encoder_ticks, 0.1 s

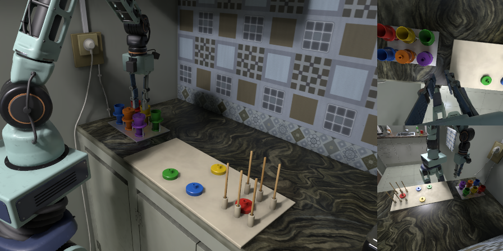R joints 34 20 38 112 -15 52 12, 459 -10 176, 0 1 -100, 1 -100 -1, 30. Torso joints 390. Base. Camera -378 -642 560, 81 41 -42, 46 -89 2
2430,2280,2479,3326,1875,2644,2180,30,390,0,0,2048

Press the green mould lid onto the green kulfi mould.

2499,2250,2467,3386,1892,2608,2100,30,390,0,0,2048
